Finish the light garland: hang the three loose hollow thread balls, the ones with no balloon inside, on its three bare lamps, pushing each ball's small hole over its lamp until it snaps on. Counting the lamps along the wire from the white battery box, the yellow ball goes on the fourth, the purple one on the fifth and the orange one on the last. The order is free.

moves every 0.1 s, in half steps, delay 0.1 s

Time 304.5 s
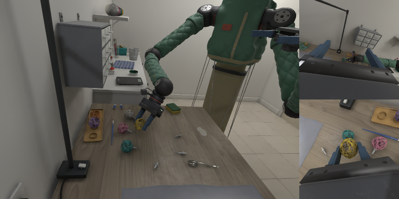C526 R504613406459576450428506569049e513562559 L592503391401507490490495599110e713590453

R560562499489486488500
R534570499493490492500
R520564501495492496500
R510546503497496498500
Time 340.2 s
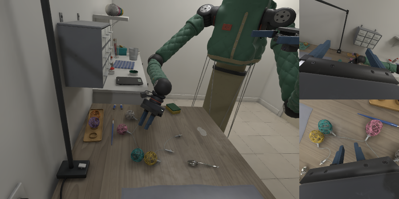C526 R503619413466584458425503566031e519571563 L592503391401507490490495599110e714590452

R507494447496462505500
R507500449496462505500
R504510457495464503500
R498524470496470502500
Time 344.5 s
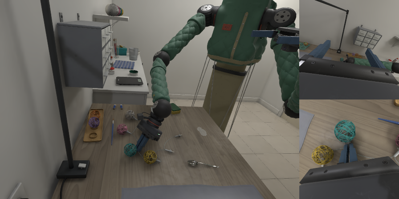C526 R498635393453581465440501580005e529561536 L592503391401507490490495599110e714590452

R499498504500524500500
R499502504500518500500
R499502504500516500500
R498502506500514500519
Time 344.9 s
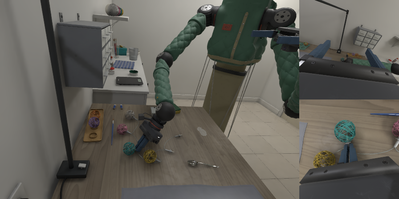C526 R498636394448581473455500589005e533561532 L592503391401507490490495599110e714590452

hold
R500498503500502500500
hold
hold
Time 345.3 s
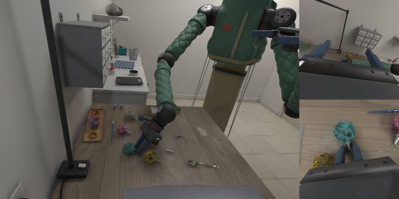C526 R498636394447581476459500591024e535561531 L592503391401507490490495599110e714590452

hold
hold
hold
hold
R503466505500502500500
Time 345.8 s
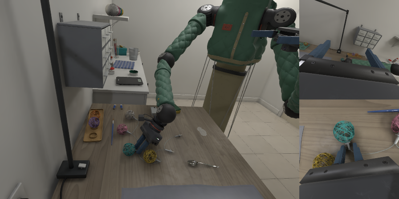C526 R498636394447581476459500591024e535561531 L592503391401507490490495599110e714590452

R507434511499506502508
R493414522496512505500
R474416533495516506521
R450424544494522508500
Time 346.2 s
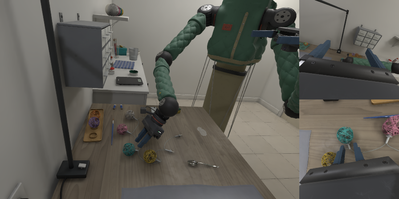C526 R497623397444580478465501594042e527558536 L592503391401507491490495599110e714590452

R433444552494524508513
R424456557494526508500
R421462560493526509506
R421472565494528511500
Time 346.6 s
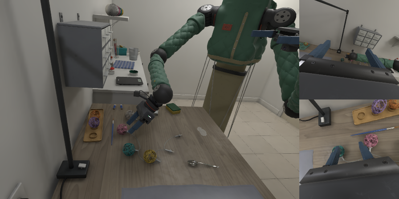C526 R483612407436575485482504598064e519557544 L592503391401507490490495599110e714590452

R422484566493530512500
R425498568491532511500
R428510568491532511500
R430522559493528509500
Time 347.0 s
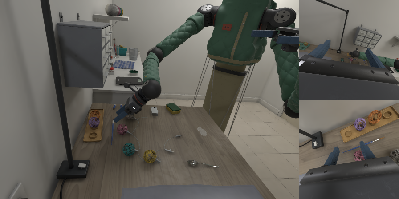C526 R466610422428569496504510599064e515558551 L592503391401507490490495599110e714590452

R433534549493526509500
R441540532497518508500
R456534516498510506500
R475518509498506503500
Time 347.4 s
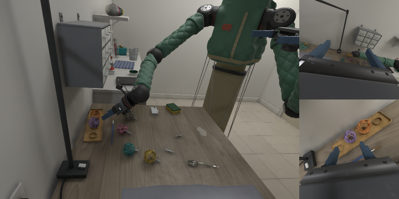C526 R452618430424565506519514597064e517559550 L592503391401507490490495599110e714590452

R493504505
hold
hold
R485508506494502495500
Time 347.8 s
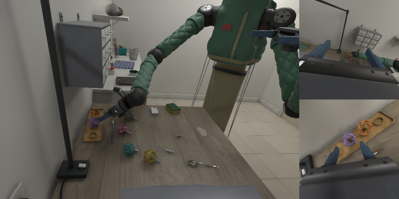C526 R450619430423564507521515597064e517559550 L592503391401507490490495599110e714590452

R470518509488506493500
R464524513487506494500
R467524509491504495500
R469524506495502496500
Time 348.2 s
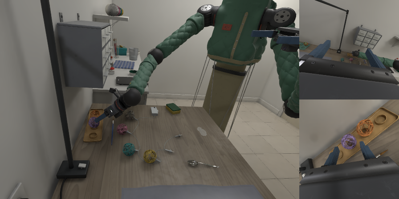C526 R444624432426567504525521594064e517559550 L592503391401507490490495599110e714590452

R472522503
R472522506
R476520504
R483512505
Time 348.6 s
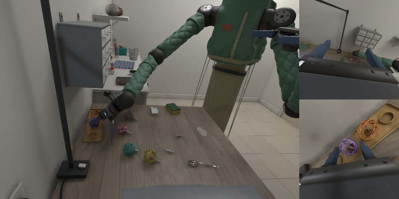C526 R438630432427568504526522594064e519558546 L592503391401507490490495599110e714590452

R495502503
hold
R502496504499500502487
hold
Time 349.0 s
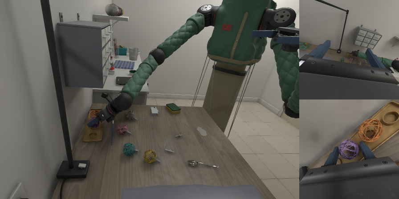C526 R436631432427568504526522594064e519558545 L592503391401507490490495599110e714590452

hold
hold
hold
hold
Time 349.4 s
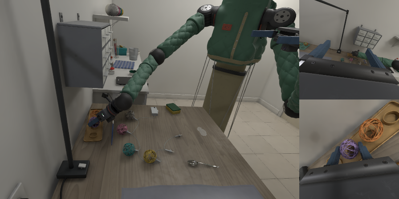C526 R436631432427568504526523594053e519558546 L592503391401507490490495599110e714590452

R502494504
R508478503
R510462503e495486491
R513454503e493484492
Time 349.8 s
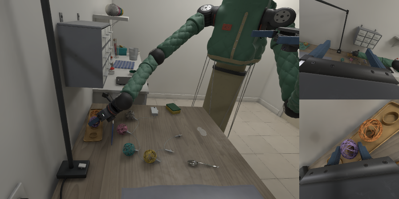C526 R437628432427568504526523594052e517558548 L592503391401507490490495599110e714590452

R512458502
R508472503
L500498503
R500498503
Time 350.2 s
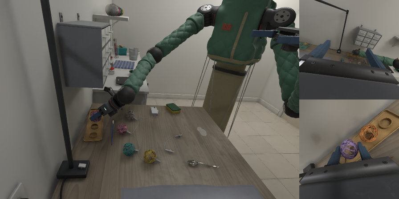C526 R439622432427568504526523594052e515557550 L592503391401507490490495599110e714590453

hold
hold
R500496503
R517490498501498498500
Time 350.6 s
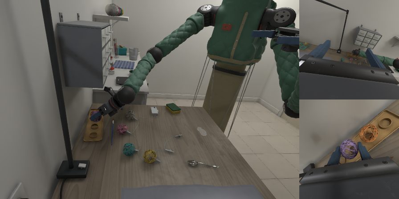C526 R439622432427568504526523594052e515557550 L592503391401507490490495599110e714590453

R543478488501498496500
R569466478503496492500
R585462473503494490500
R592464471504494488500
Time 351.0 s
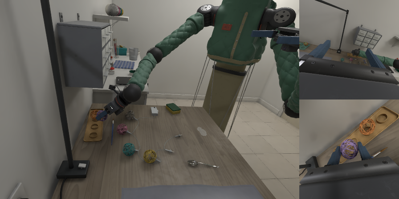C526 R453616427430571503524520595052e516558550 L592503391401507490490495599110e714590453

R595472471506494487500
R599478469506492482500
R599488472509488479500
R602492468510486475500
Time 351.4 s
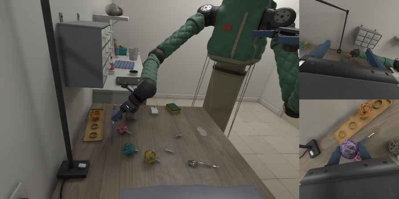C526 R474612420439579502519512597052e520559546 L592503391401507490490495599110e714590452

R602496468510486475500
R602498468510486475500
R603500470511486473500
R600502470511486473500
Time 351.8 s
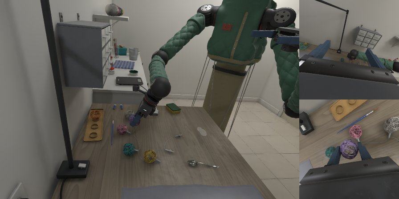C526 R496612413455589503510501600052e527560538 L592503391401507490490495599110e714590452

R599508469510486475500
R588524473510488475500
R566548481507490478500
R543564491505492484500
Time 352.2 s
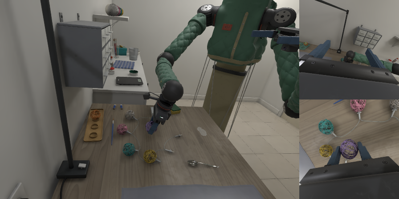C526 R515618407472596507500493600052e536561530 L592503391401507490490495599110e714590452

R525568497504494488500
R514554498502496491500
R504534501
R503520502500498500500
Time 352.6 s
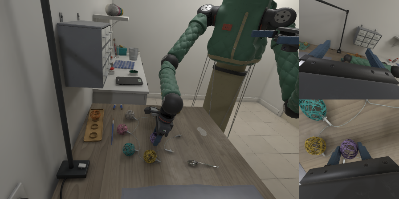C526 R518631405478597508496491600052e541563528 L592503391401507490490495599110e714590452

R502516504
R500512503500500500515
hold
hold
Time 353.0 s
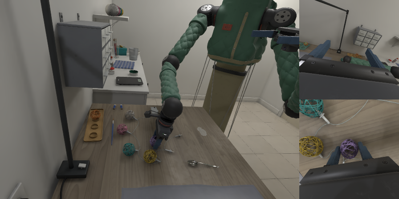C526 R519634405477597509496490599067e543563527 L592503391401507490490495599110e714590452

hold
hold
hold
hold
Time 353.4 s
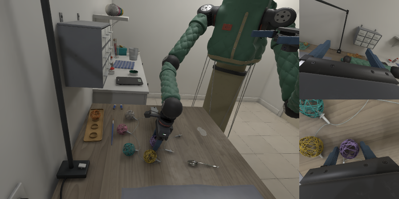C526 R518634405477597508496490599067e542563527 L592503391401507490490495599110e714590452

hold
hold
hold
hold
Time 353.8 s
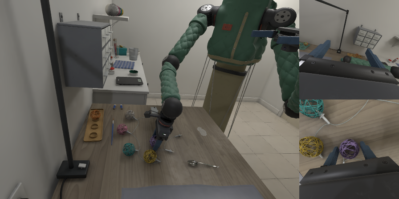C526 R518634405477597508496490599067e542563527 L592503391401507490490495599110e714590452

R507466501
R514436498498500499495
R519428495496504492500
R519440495497508485487
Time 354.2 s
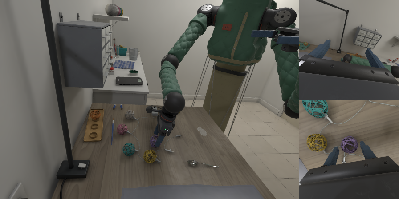C526 R521624405480598507497492600066e540562528 L592503391401507490490495599110e714590452

R517460491495512478500
R515482491492516471493
R511494493492518468500
R511494493491518470492
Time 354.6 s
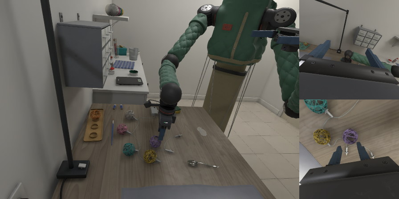C526 R524619402500600504507496600047e541562527 L592503391401507490490495599110e714590452

R511494493491518470500
R512494494491518470495
R515502494491518470500
R516516492491516470500
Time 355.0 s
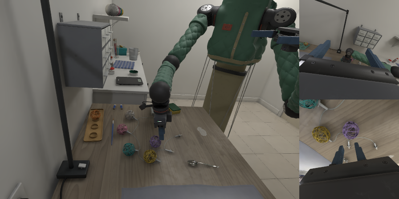C526 R527619400522597496520500598034e543564527 L592503391401507490490495599110e714590452

R518532494493514474500
R517542498493512479500
R510528500
R503506502498502496500
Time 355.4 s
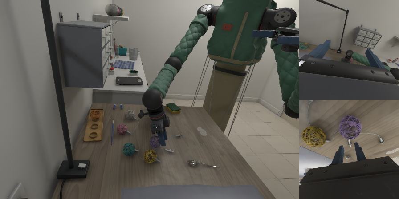C526 R530627399536593490528500596034e547567527 L592504391401507490490495599110e714590452

hold
hold
R508516503501504506491
R513536503502508507500
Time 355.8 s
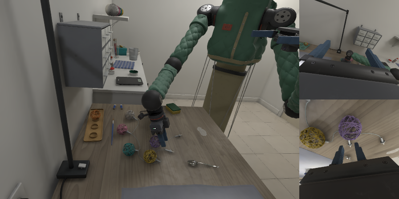C526 R530628399535593489529500596034e547567527 L592503391401507490490495599110e714590452

R514538501502506507500
R510526500
R509522502
R506520502
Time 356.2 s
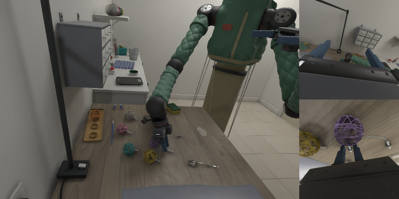C526 R533636398532594489531500595025e550568526 L592503391401507490490495599110e714590452

R503510502
hold
R502498504500502500476
hold
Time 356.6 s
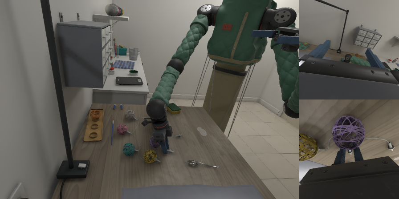C526 R533637398532594489532500595024e550568526 L592503391401507490490495599110e714590452

hold
hold
hold
hold
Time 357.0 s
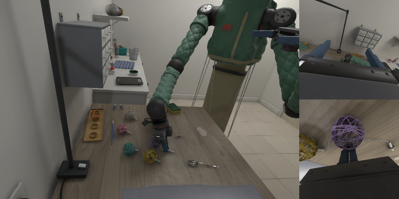C526 R533637398532594489532500595005e551569526 L592503391401507490490495599110e714590452

hold
hold
R500480503501498508500
R500462503503498518500e492480488
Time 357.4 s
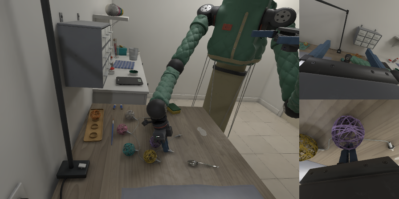C526 R533636398529595490532500595005e550569526 L592503391401507490490495599110e714590452

R498456503504498527500e487480487
R493460505506496531500e494478482
R493468505509496533500
R493472505508496535500
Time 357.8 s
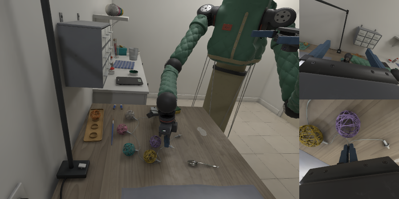C526 R532628398508600495529502596005e547567527 L592503391401507490490495599110e714590452

R493472505508496535500
R492472507508498535500
R492472507508498535500
R492474507508496535500
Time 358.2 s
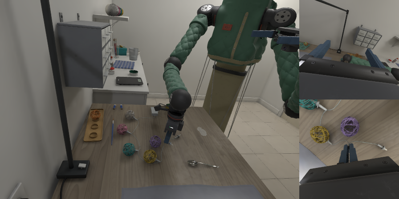C526 R531623399482598501526504596005e546565526 L592503391401507490490495599110e714590452

R492474507507496536500
R491476508508496535500
R490480510508496535500
R488480508508496535500
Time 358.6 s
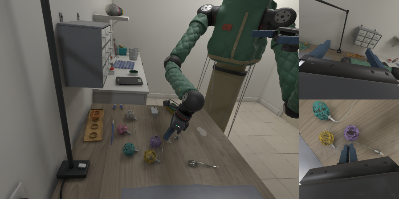C526 R529619400456590506522504597005e545563524 L592503391401507490490495599110e714590452

R484482510507498536500
R484480510505498535500
R486482512508496535500
R487484510508496535500
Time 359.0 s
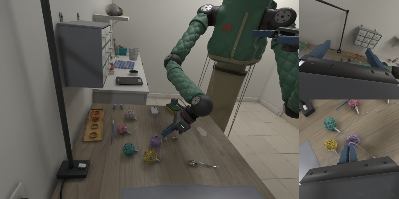C526 R525616402434575509518504598005e545560522 L592503391401507490490495599110e714590452

R487486510508498535500
R484488510508498535500
R483490512508496535500
R486492512508496535500
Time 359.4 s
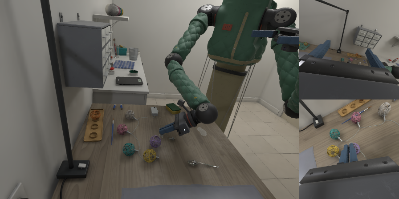C526 R522614403417554511515503599005e546558520 L592503391401507490490495599110e714590452

R484494513507496536500
R486496512507496533500
R487496510506498528500
R491496508504498524500
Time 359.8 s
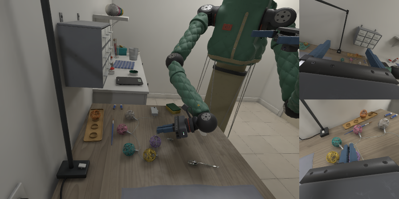C526 R519613405406532512512501599005e548558519 L592503391401507490490495599110e714590452

R494496508
R498496506502500504500
hold
hold
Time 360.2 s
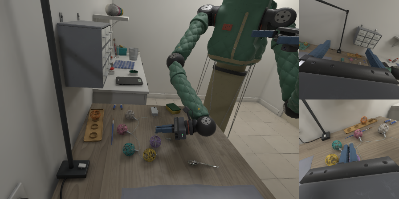C526 R518613406404526512512500599005e548558518 L592503391401507490490495599110e714590452

R499512502
R499528502498500499500
R500532503
R500528503
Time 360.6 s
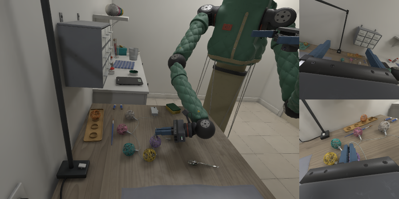C526 R518618405404526512512500599005e552560517 L592503391401507490490495599110e714590452

R495516506
R489510507
R495510503
R503510500
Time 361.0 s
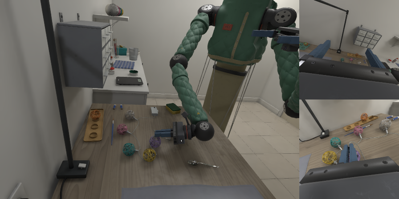C526 R518619405404525512512501599005e553560516 L592503392401507490490495599110e714589452

R509508502
R509508507
R503510510
R496508512
